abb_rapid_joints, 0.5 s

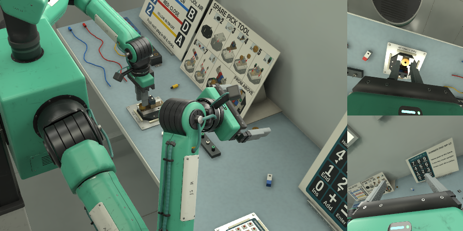R joints 11 65 45 138 80 -87 -135, 434 -425 1360, 90 18 -40, 4 -94 -34, 110. L joints 85 52 -106 127 -105 76 -98, 433 208 955, 0 0 -100, -9 100 0, 28. Torso joints 727. Base. Camera -122 -1189 2125, 33 69 -64, 89 -45 -2
T_ROB_R: MoveAbsJ [11.2,64.8,44.7,137.7,80.3,-87.4,-135.2], vmax, fine, tool0;
T_ROB_R: g_MoveTo 110.0;
T_ROB_L: MoveAbsJ [84.7,51.9,-105.6,126.6,-104.7,76.4,-98.1], vmax, fine, tool0;
T_ROB_L: g_MoveTo 28.2;
Set_torso [726.6];
Set_base [0.0,0.0,0.0];

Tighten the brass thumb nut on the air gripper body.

T_ROB_R: MoveAbsJ [11.5,65.4,44.6,137.5,80.6,-87.3,-134.9], vmax, fine, tool0;
T_ROB_L: MoveAbsJ [81.1,52.9,-99.8,127.1,-104.5,80.0,-33.3], vmax, fine, tool0;
Set_torso [723.3];
